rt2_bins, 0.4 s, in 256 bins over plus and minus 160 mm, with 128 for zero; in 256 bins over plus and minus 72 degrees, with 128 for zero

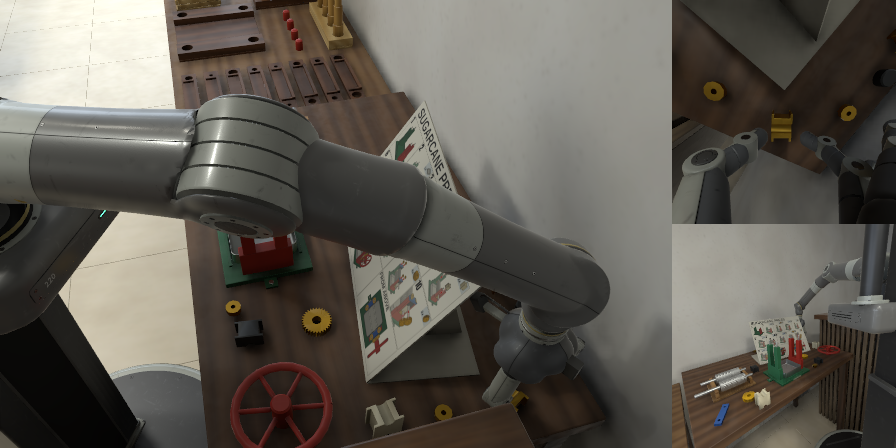R 765 132 62, 5 7 -100, 53 84 9, 43, tips 0 -34 176, 30 124 158, 0 32 178, -30 119 162. Base. Camera 599 -328 845, -18 66 -73, 97 26 0

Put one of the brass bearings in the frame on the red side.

0 128 128 118 128 128 128 182 128 128 128 128 128 128 128 128 128 128 126 130 128 128 128
